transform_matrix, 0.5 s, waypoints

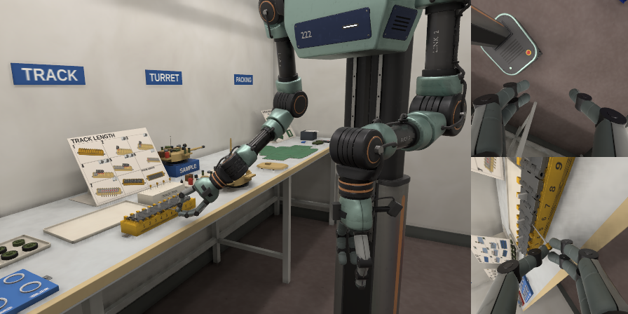R 367 -398 48, 62 -47 -63, -50 37 -78, 0, tips 0 -9 146, 12 8 147, -12 4 146. L 333 235 102, -4 0 -100, 65 76 -2, 62, tips 0 40 146, 12 -39 147, -12 -39 147. Base. Camera 861 568 441, -59 -78 -20, -80 61 -3
right matrix: -0.601 -0.504 0.621 0.367 -0.799 0.374 -0.470 -0.398 0.005 -0.779 -0.627 0.048; gripper: 0.000; thumb: 0.000 -0.009 0.146; index: 0.012 0.008 0.147; middle: -0.012 0.004 0.146
left matrix: -0.760 0.649 -0.041 0.333 0.649 0.760 0.005 0.235 0.034 -0.023 -0.999 0.102; gripper: 0.062; thumb: 0.000 0.040 0.146; index: 0.012 -0.039 0.147; middle: -0.012 -0.039 0.147
base: 0.000 0.000 0.000

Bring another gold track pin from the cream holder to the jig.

right matrix: -0.601 -0.504 0.620 0.373 -0.799 0.374 -0.470 -0.411 0.005 -0.778 -0.628 0.047; thumb: 0.000 -0.005 0.144; index: 0.012 0.001 0.144; middle: -0.012 0.004 0.145
left matrix: -0.760 0.649 -0.041 0.334 0.649 0.760 0.004 0.235 0.034 -0.023 -0.999 0.102; gripper: 0.061; index: 0.012 -0.038 0.147; middle: -0.012 -0.038 0.146
base: 0.000 0.000 -0.001
